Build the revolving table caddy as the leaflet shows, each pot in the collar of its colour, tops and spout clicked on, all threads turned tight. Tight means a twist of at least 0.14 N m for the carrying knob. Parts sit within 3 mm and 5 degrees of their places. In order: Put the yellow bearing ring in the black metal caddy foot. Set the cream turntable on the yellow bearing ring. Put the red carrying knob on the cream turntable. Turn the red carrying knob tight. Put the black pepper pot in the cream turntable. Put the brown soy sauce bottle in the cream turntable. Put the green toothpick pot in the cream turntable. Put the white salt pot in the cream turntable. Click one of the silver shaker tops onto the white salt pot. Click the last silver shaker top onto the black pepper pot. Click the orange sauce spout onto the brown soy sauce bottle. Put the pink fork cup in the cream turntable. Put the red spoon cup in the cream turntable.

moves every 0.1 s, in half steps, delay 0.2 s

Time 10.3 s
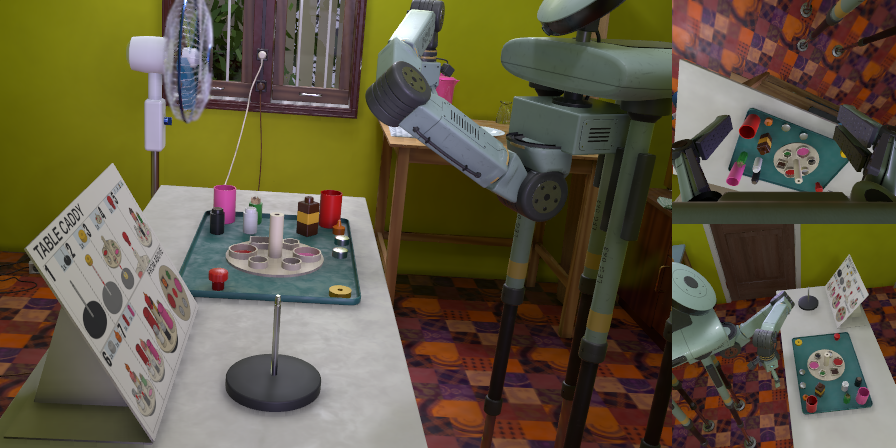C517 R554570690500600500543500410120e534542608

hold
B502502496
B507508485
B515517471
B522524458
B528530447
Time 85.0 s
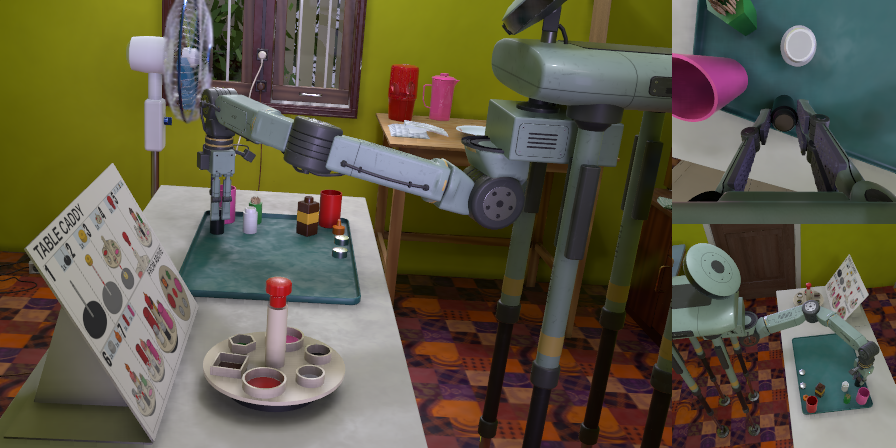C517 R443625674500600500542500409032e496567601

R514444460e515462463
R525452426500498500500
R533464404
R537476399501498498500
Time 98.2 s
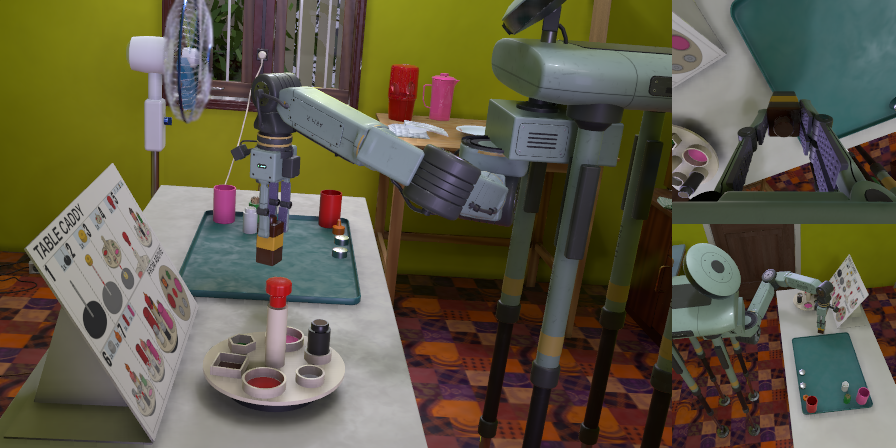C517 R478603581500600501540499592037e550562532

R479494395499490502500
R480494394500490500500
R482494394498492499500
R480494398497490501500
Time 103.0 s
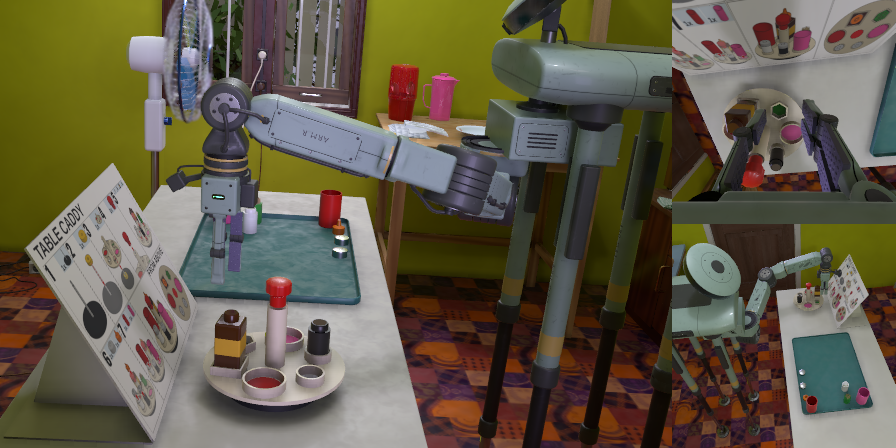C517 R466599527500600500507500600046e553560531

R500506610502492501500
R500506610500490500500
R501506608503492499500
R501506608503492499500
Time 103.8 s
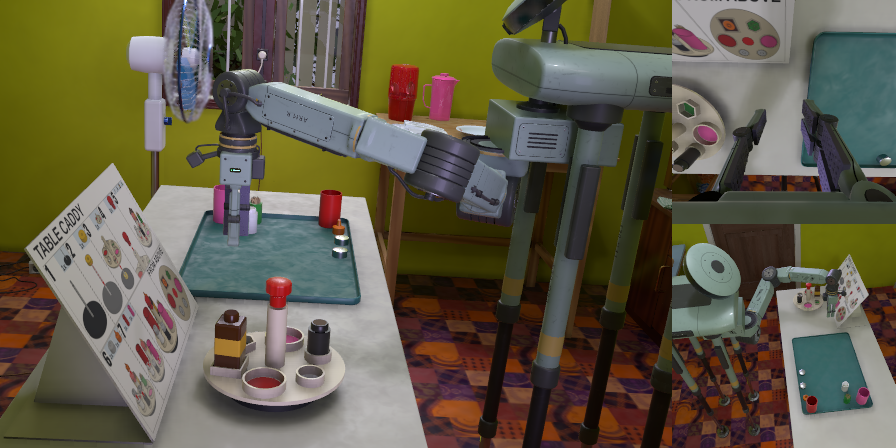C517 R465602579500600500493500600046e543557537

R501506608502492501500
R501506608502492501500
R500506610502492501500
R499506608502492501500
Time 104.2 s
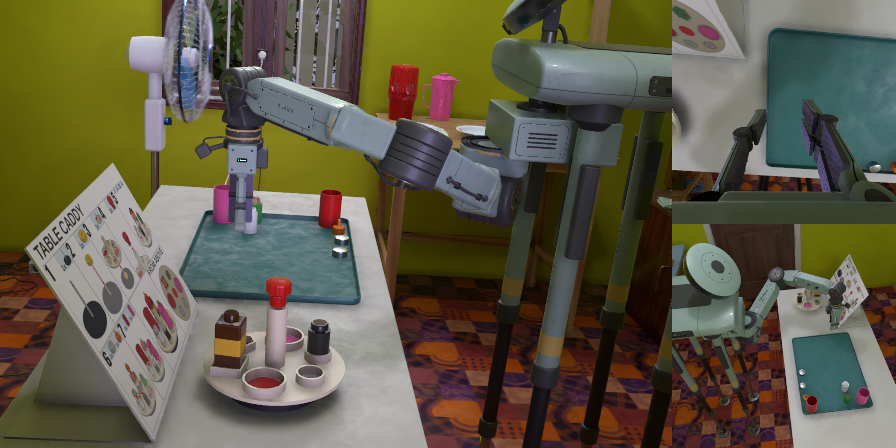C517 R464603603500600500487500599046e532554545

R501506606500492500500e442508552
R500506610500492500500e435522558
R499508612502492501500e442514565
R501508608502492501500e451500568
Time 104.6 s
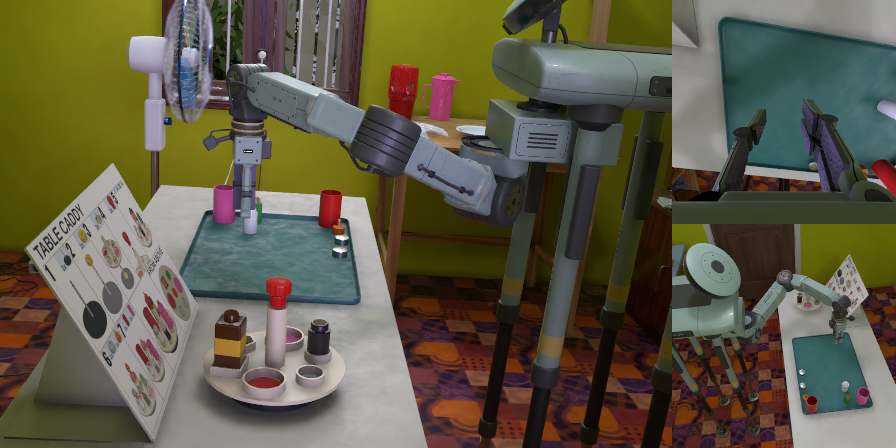C517 R464605627500600499481501598046e519555557

R501506608500492500500e455494575
R501506608500492500500e460494579
R501506608502492501500e463498582
R500506610502492501500e466502586
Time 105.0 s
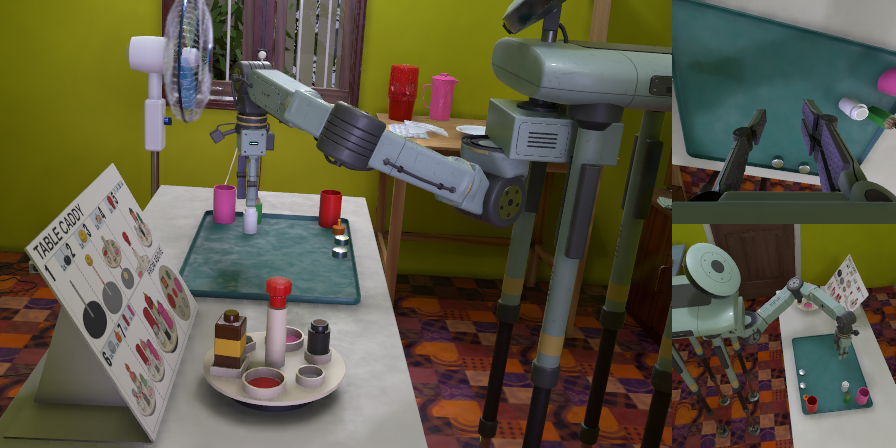C517 R463606648501600499475501597046e509554574

R500506610501492503500
R500508610501492503500
R499508606502492501500
R499512606500492500500
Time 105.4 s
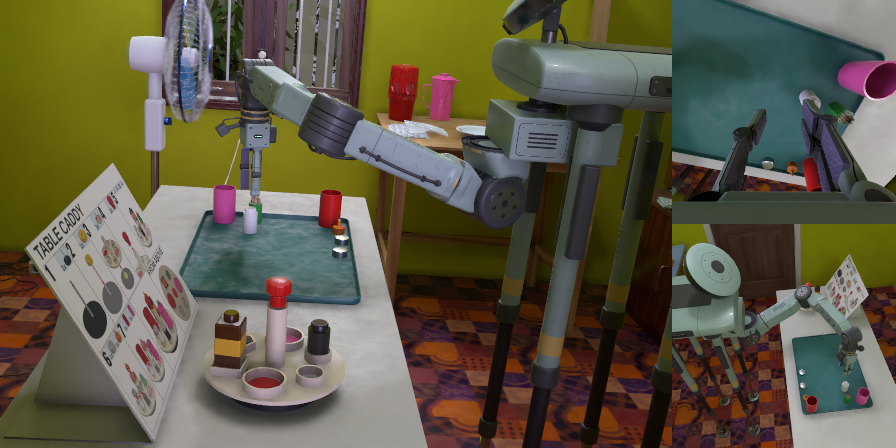C517 R463608675500600500469500595046e502554594

R501520596499494502500
R501530566501496503500
R500536530
R497524508
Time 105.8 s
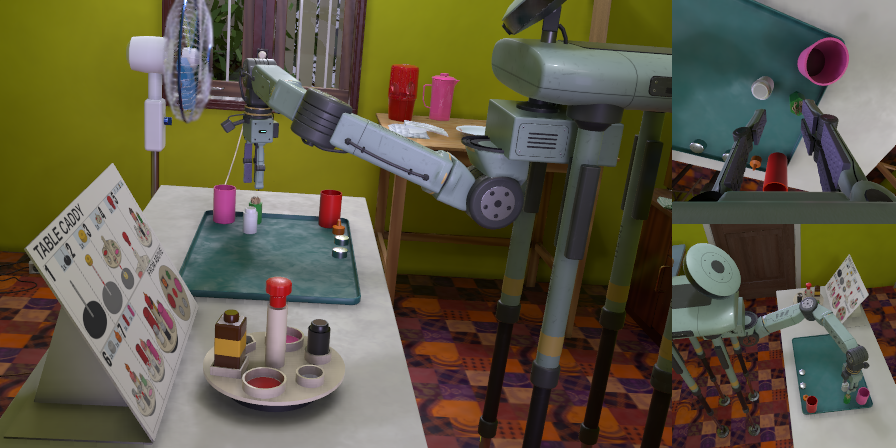C517 R463611694500600499464501593046e499557613

R499508502
hold
hold
hold
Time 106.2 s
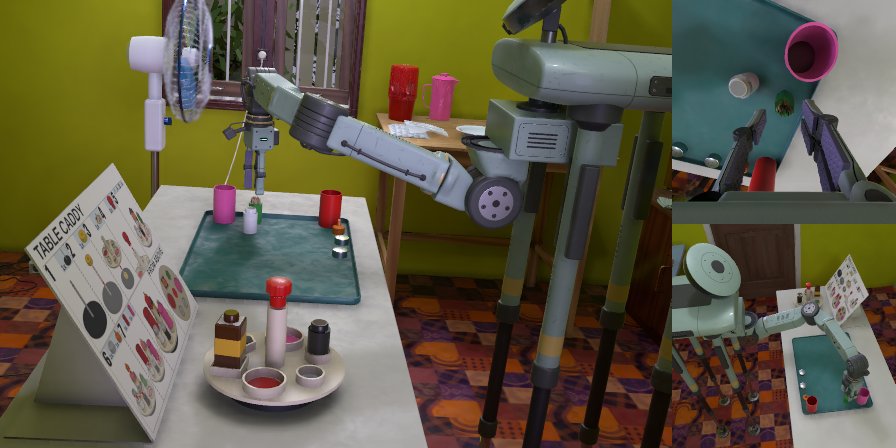C517 R463615696500600500464500593046e498559613

hold
R498518499500498500500
R497534501500496500500
R497542501
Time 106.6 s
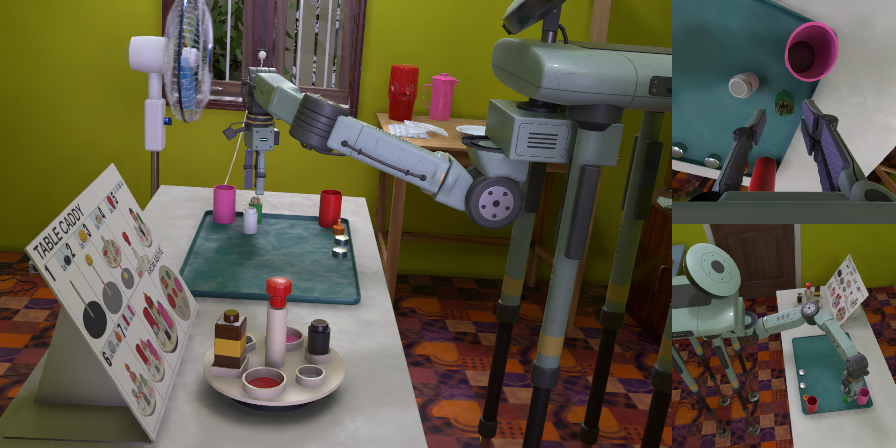C517 R463616696500600500463500593046e498559613

R500542500
R501530498
R500516500
hold
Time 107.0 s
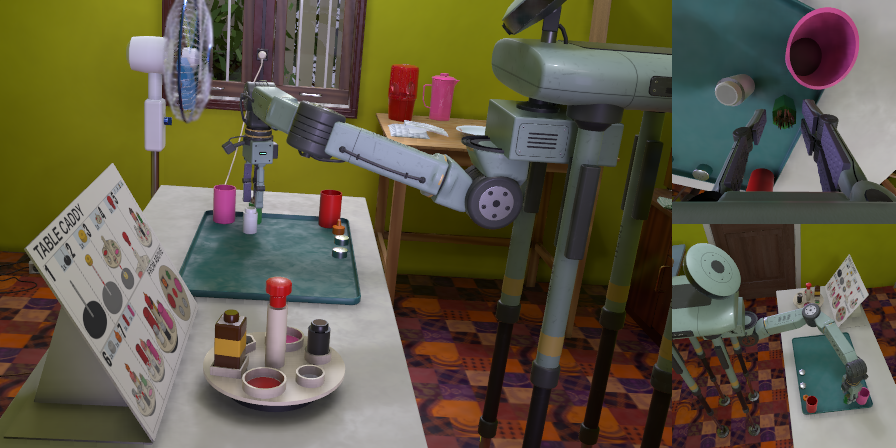C517 R462625696500600500462500593046e497563613

hold
R500500500500500500460
R500500500500500500460
R500500500500500500460
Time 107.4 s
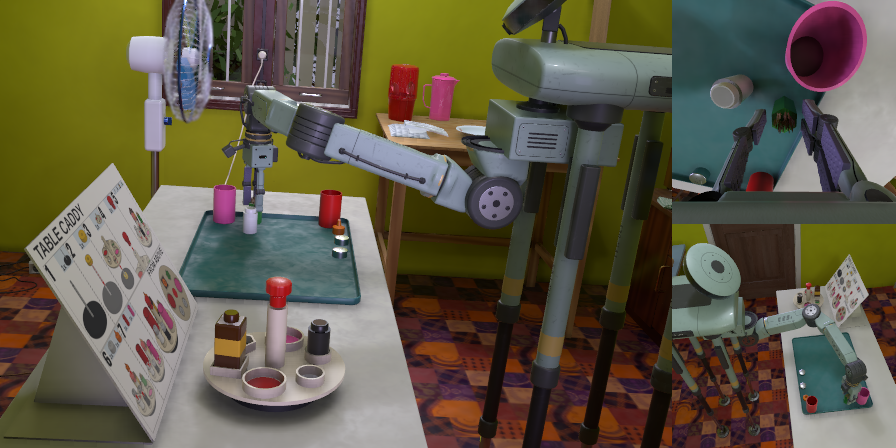C517 R462625696500600500462500593045e497563613

R500500500500500500460
hold
hold
hold
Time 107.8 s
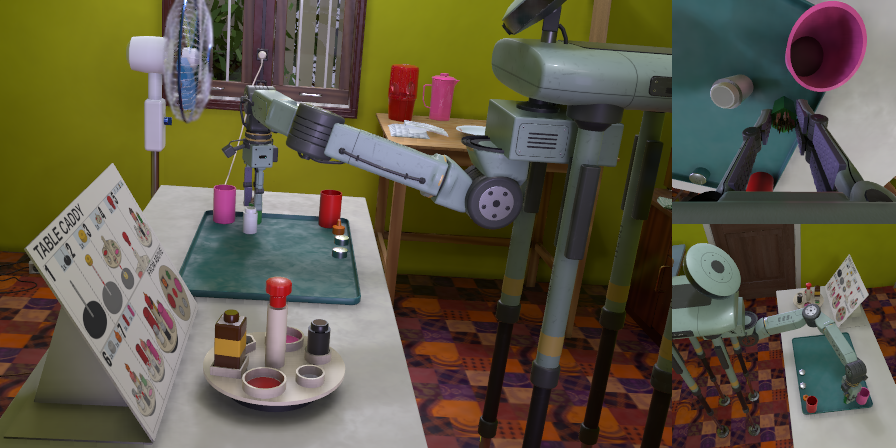C517 R462625696500600500462500593030e497563613

hold
hold
hold
R500476500
R501450498
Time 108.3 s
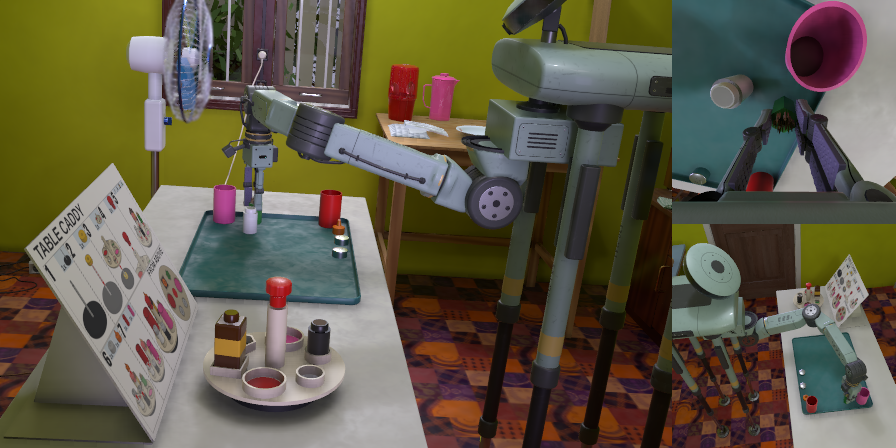C517 R462625696500600500462500593029e497563613

R501424490
R501410479500502500500
R502410456501504498500
R504422434499506497500
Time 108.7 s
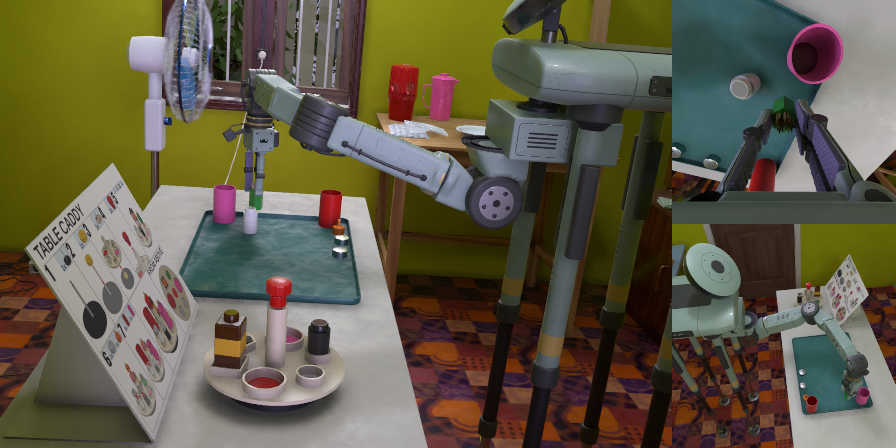C517 R463610694499600500463499593029e499556611

R504442415498508499500
R503462406500508500500
R504480398501508498500
R506494392499508497500e522502406
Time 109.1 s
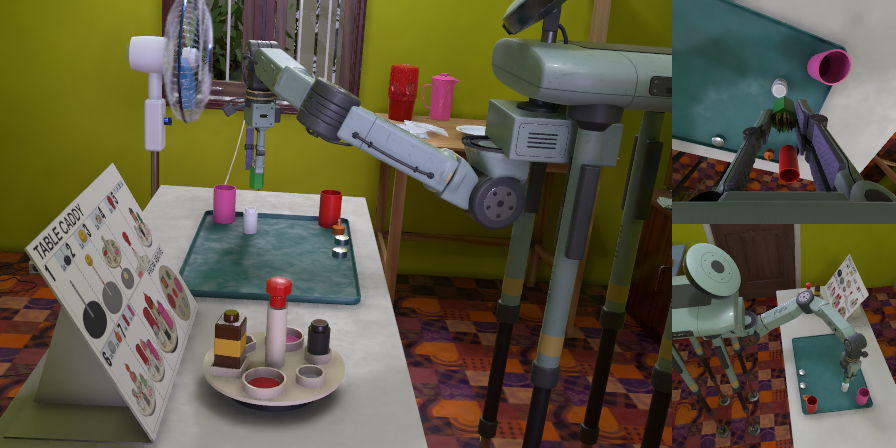C517 R464596674499600501468499595029e504549596

R505502394498510499500e522510410
R505508394498510499500
R505510394499508497500
R504510391499508497500
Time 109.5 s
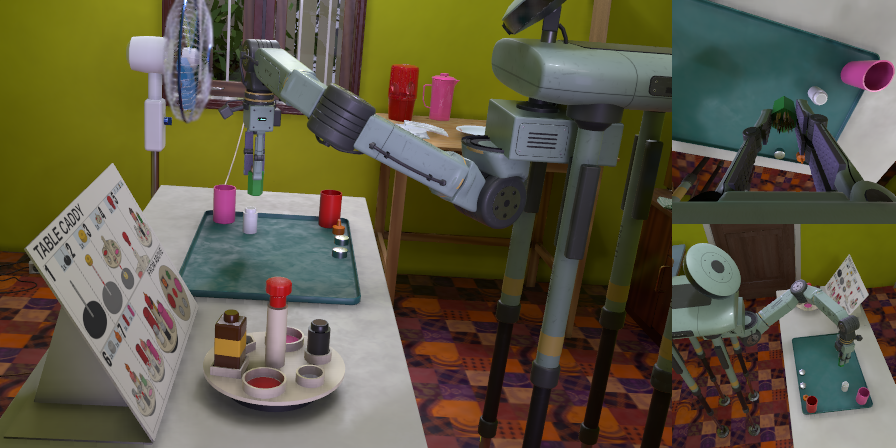C517 R466596654499600500474500597029e510550576

R504510391500510500500
R505510394500510500500
R505510394498508499500
R504510396498508499500
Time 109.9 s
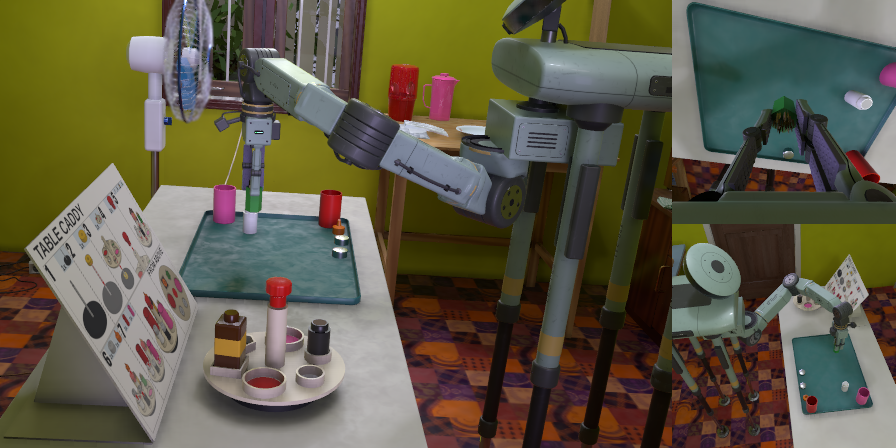C517 R467599630499600501481499598029e520553557

R505510394498510499500
R506508392499510497500
R505508394501508498500
R504508396500508500500
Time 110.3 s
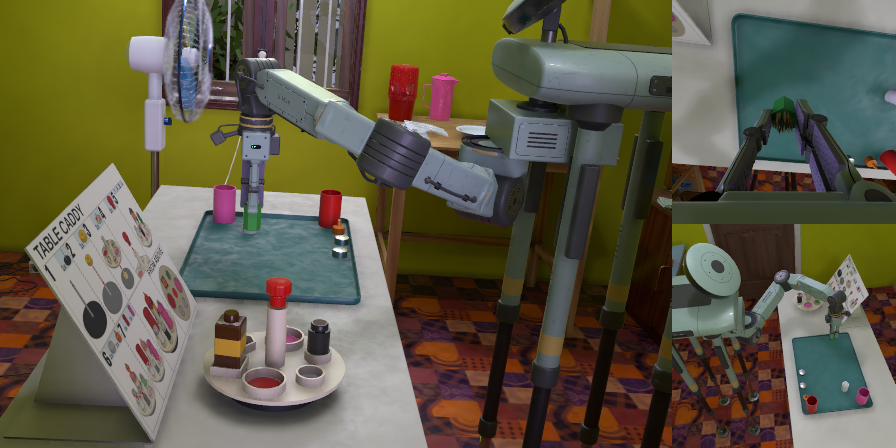C517 R469601606500600500488500599029e532557544

R505510394497510501500e550524458
R506510392498510499500e551522463
R504510396500508500500e557496471
R505508394500508500500e557488475
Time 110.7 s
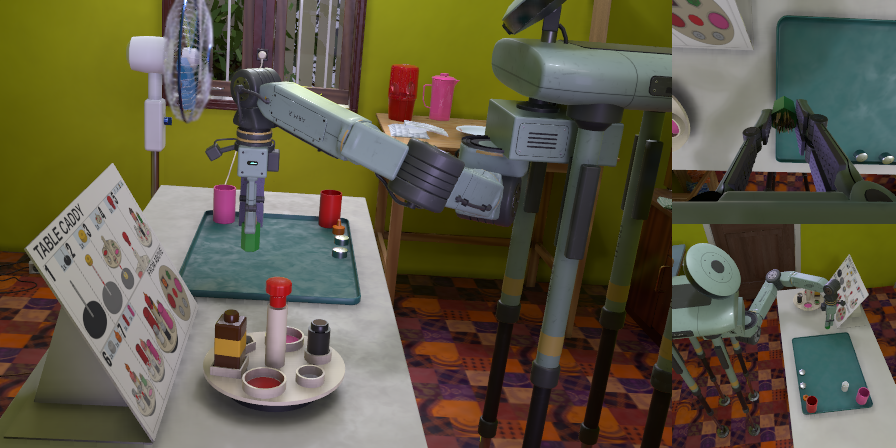C517 R470603580500600501496499600029e544563534

R505508394498510499500
R504510396498510499500
R505510394498508499500
R506508392499508502500
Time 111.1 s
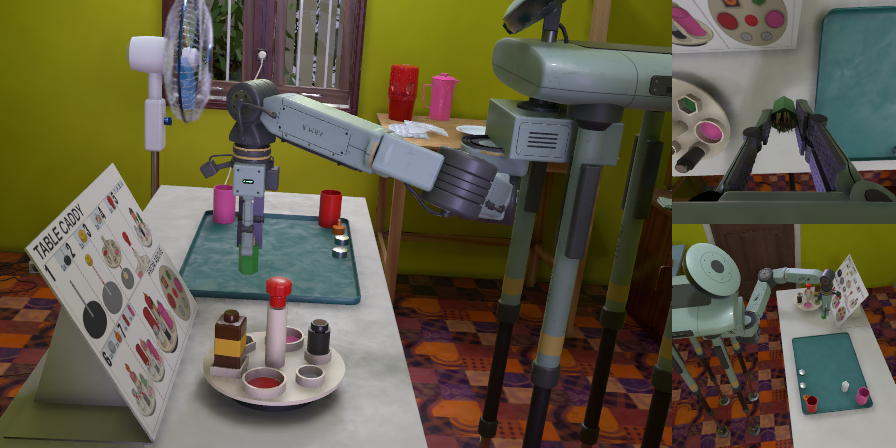C517 R472605556501600500503500600029e555563529

R505510394499510502500
R505512394498510499500e527492495
R504512398498508499500e520486498
R505510400497508501500
